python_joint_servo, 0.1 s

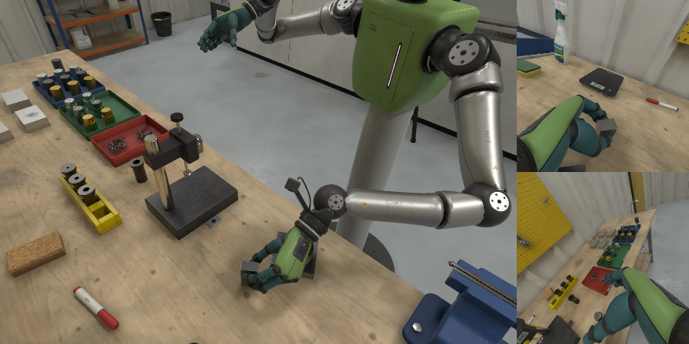R joints 49 56 -24 134 43 -93 126, 529 -245 309, 63 57 -53, 58 -80 -17, 96, tips 15 -12 123, 21 106 124, 4 106 125, -13 107 122, -28 104 102. L joints 36 47 -40 92 11 -53 119, 698 345 53, 66 -38 -64, -51 -86 -1, 17, tips 15 -31 124, 23 -63 125, 7 -63 125, -10 -40 61, -21 -40 55. Camera 846 680 655, -33 -67 -66, -90 44 0
right.servo_j([0.853, 0.984, -0.416, 2.338, 0.744, -1.622, 2.203])
right.gripper.move(0.096)
right.move_thumb(0.015, -0.012, 0.123)
right.move_index(0.021, 0.106, 0.124)
right.move_middle(0.004, 0.106, 0.125)
right.move_ring(-0.013, 0.107, 0.122)
right.move_little(-0.028, 0.104, 0.102)
left.servo_j([0.624, 0.822, -0.695, 1.606, 0.190, -0.932, 2.069])
left.gripper.move(0.017)
left.move_thumb(0.015, -0.031, 0.124)
left.move_index(0.023, -0.063, 0.125)
left.move_middle(0.007, -0.063, 0.125)
left.move_ring(-0.010, -0.040, 0.061)
left.move_little(-0.021, -0.040, 0.055)

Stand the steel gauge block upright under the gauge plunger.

right.servo_j([0.853, 0.984, -0.415, 2.339, 0.745, -1.621, 2.203])
left.servo_j([0.681, 0.843, -0.708, 1.658, 0.243, -1.006, 2.053])
left.gripper.move(0.002)
left.move_thumb(0.017, -0.049, 0.117)
left.move_index(0.022, -0.053, 0.122)
left.move_middle(0.006, -0.054, 0.121)
left.move_ring(-0.010, -0.040, 0.058)
left.move_little(-0.021, -0.040, 0.053)
